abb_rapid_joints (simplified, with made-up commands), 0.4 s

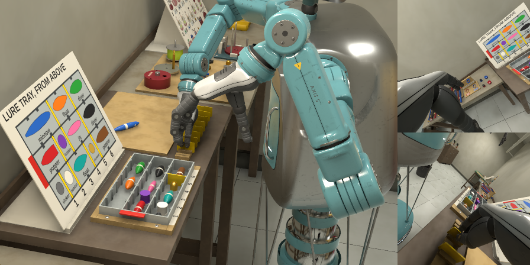R joints 93 65 -118 128 80 -25 -20, 355 -161 38, 2 8 -100, 21 97 9, 0, tips 15 41 124, 21 54 125, 4 54 125. L joints -4 77 75 118 95 -115 18, 309 475 389, 0 0 -100, -100 0 0, 96, tips 15 12 123, 21 -106 124, 4 -106 125. Torso joints 260. Base. Camera 352 1483 900, -2 -89 -45, -100 -1 5
T_ROB_R: MoveAbsJ [93.2,65.3,-117.9,127.7,79.8,-24.9,-19.9], v10, fine, tool0;
T_ROB_R: g_MoveTo 0.0;
T_ROB_R: Set_thumb [15.3,41.3,123.8];
T_ROB_R: Set_index [20.7,53.9,125.0];
T_ROB_R: Set_middle [3.9,54.4,124.8];
T_ROB_L: MoveAbsJ [-4.0,77.4,75.3,118.4,94.6,-114.8,17.9], v10, fine, tool0;
T_ROB_L: g_MoveTo 96.0;
T_ROB_L: Set_thumb [15.1,12.0,123.1];
T_ROB_L: Set_index [21.2,-105.7,124.2];
T_ROB_L: Set_middle [4.1,-106.2,125.3];
Set_torso [260.3];
Set_base [0.0,0.0,0.0];

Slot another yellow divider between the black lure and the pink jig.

T_ROB_R: MoveAbsJ [97.8,66.2,-118.2,130.1,82.5,-27.3,-19.2], v60, fine, tool0;
T_ROB_R: Set_thumb [16.4,51.1,120.1];
T_ROB_R: Set_index [20.2,45.7,122.2];
T_ROB_R: Set_middle [4.1,49.4,123.3];
Set_base [0.1,-0.2,0.0];
